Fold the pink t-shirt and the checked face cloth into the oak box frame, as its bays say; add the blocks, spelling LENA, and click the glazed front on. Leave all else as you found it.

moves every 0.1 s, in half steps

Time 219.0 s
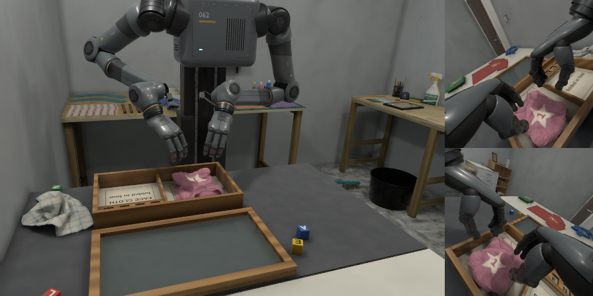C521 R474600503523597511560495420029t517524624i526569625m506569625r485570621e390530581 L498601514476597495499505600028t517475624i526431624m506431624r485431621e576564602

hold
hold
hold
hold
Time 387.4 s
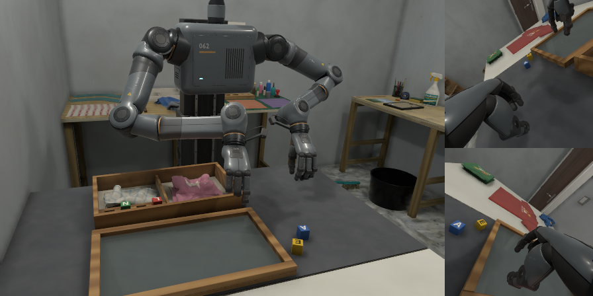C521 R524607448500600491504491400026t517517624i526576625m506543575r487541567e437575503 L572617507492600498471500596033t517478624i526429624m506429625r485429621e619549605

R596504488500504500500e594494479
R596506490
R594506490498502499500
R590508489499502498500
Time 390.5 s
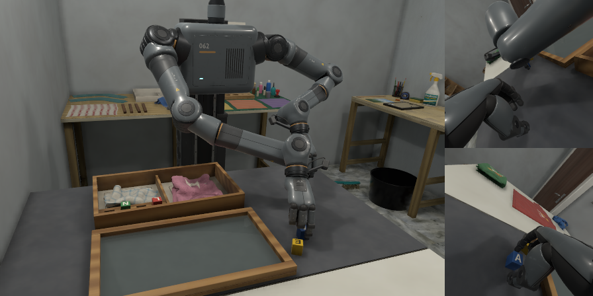C521 R564627442500600491496491400026t517517624i526576625m506543575r487541567e481569504 L572617507491600498471500596033t517478624i526429624m506429625r485429621e619549605

hold
Rt500505500i500494500
Rt500504500i500493500
Rt500504500i500494500
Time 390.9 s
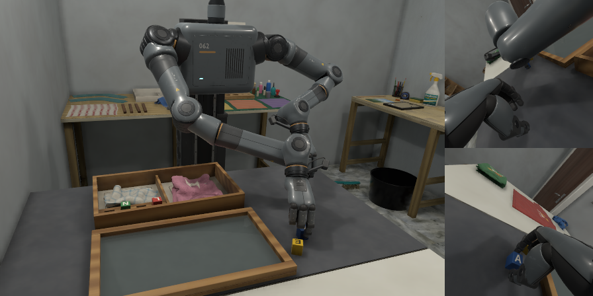C521 R564627442500600491496491400016t517523624i525567625m506543575r487541567e481569504 L572617507491600498471500596033t517478624i526429624m506429625r485429621e619549605

Rt499504500i499493500
Rt499504500i499493500
Rt499500500i500497500
Rt501504499i500495498m500500499
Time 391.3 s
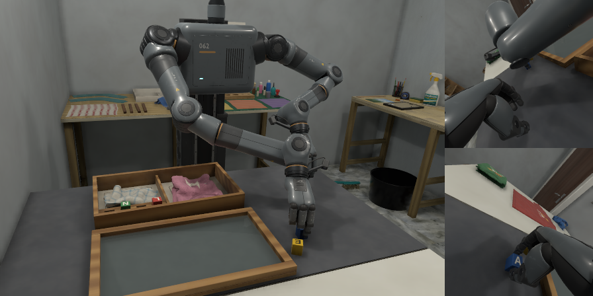C521 R564627442500600491496491401013t516524624i525563626m506543575r487541567e481569504 L572617507492600498471500596033t517478624i526429624m506429625r485429621e619549605

Rt502509498i500492497m500500497r500500497
Rt502512497i499490496
Rm500500497r500500497
Rt502512498i499489497m500500497r500500497
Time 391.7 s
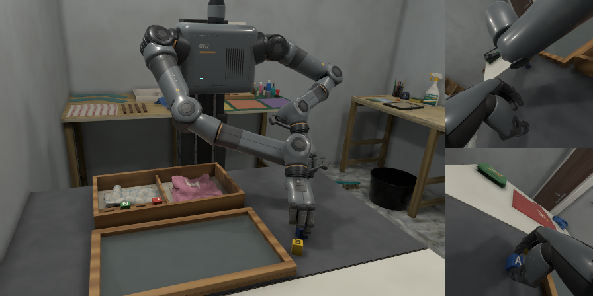C521 R564627442500600491496491400011t516526623i525562625m506544571r487541563e481569504 L572617507491600498471500596033t517478624i526429624m506429625r485429621e619549605

Rt502511498m500500497r500500497
Rm500500497r500500497
hold
Rm500500497r500501497
hold
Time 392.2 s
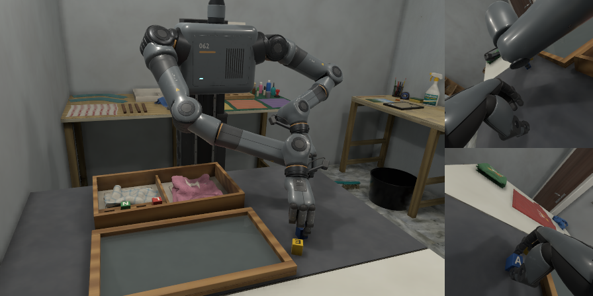C521 R564627442500600491496491400011t516526623i525562625m506544568r487541560e481569504 L572617507492600498471500596033t517478624i526429624m506429625r485429621e619549605

R500496500
R499480502496500501500m500500497r500501498
R498462501492500500500
R493450502489498501500
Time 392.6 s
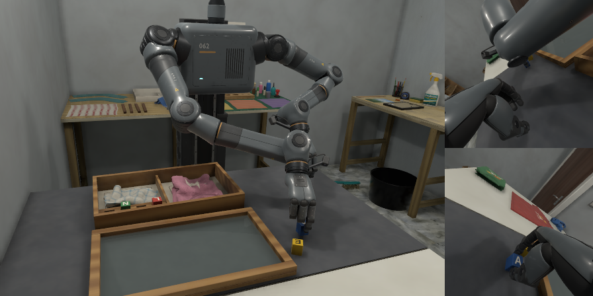C521 R564623442500599488496488401011t516526623i525562625m506544564r487542557e480569503 L572617507491600498471500596033t517478624i526429624m506429625r485429621e619549605

R482442506489498501500t503511498i499488496m500501499
R452442508492498500500
R423448511e413518483
R406464510500498500500e402518489
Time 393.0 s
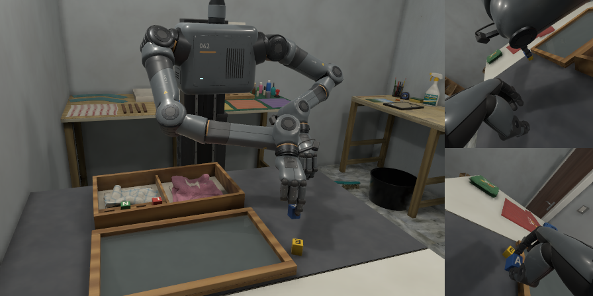C521 R557612444500598482497482402011t517525624i525562625m506545563r486542557e467572500 L572617507491600498471500596033t517478624i526429624m506429625r485429621e619549605

R402480509502498501500e403518499
R403492508501498502500e405516506
R405498506501498502500e406510510
R406500504502498501500e405504514
